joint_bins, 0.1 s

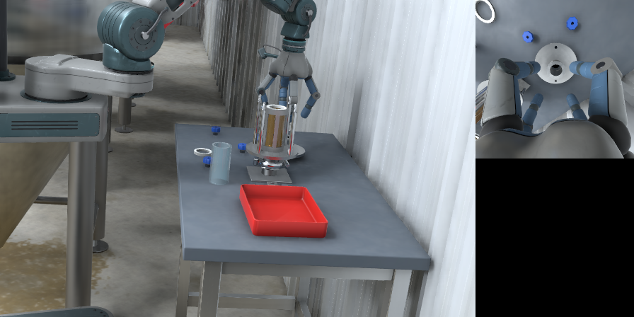R joints 31 -47 43 79 0 58 31, 654 38 124, 0 0 -100, 97 -26 0, 78, tips 0 -48 158, 49 0 157, 0 49 157, -48 0 158. Torso joints 586. Camera -151 -1603 577, 36 88 -31, 93 -35 10

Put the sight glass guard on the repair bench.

130 128 117 130 128 137 126 124 128 128 128 128 128 128 128 128 128 128 128 128 128
